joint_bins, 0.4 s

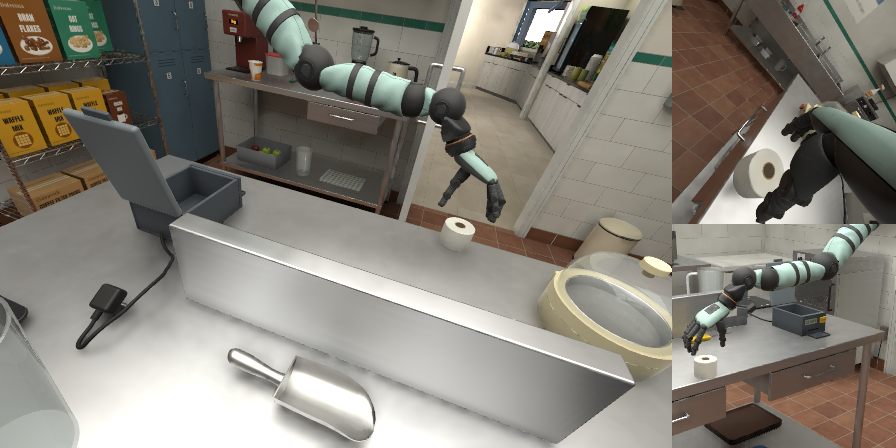R joints 2 42 51 14 -54 -21, 716 -69 97, 0 -21 -98, 100 0 0, 96, tips 15 -9 124, 26 102 125, 5 103 125, -16 102 122, -39 99 105. Torso joints 512. Base. Camera 582 -765 441, -20 80 -57, 94 33 12

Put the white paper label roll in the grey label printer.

129 131 106 121 147 135 230 128 132 129 128 124 127 128 124 128 128 124 128 128 128 128 128 128 128 128
